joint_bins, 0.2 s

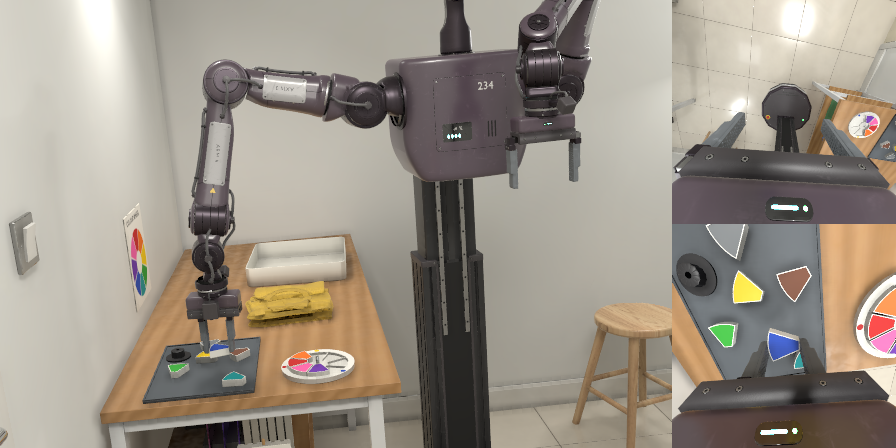R joints 3 107 -78 98 -15 10 103, 147 -598 70, 0 0 -100, 21 98 0, 43. L joints 159 11 -136 123 -31 44 -163, 372 55 403, 0 0 -100, 0 -100 0, 110. Torso joints 832. Base. Camera 1740 -552 678, -96 14 -22, 16 98 -8

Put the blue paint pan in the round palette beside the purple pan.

122 130 137 144 126 115 80 95 128 128 128 128 128 128 128 255 128 128 128 128
